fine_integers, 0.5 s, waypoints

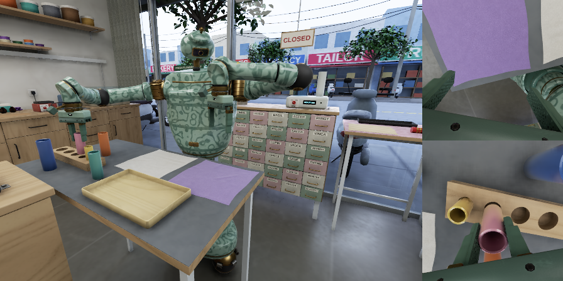R 510 -375 121, 0 -2 -100, 24 -97 2, 34. L 374 215 183, 0 -1 -100, -64 -77 1, 110. Base. Camera 1085 437 346, -90 -33 -28, -34 94 -1
51003,-37541,12133,30976,3814,-89,3413,37367,21465,18331,29425,-10708,51,11000,0,0,0

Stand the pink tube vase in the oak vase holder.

50775,-37514,8808,30971,3798,-91,2801,37358,21466,18333,29425,-10710,53,11000,13,-13,3
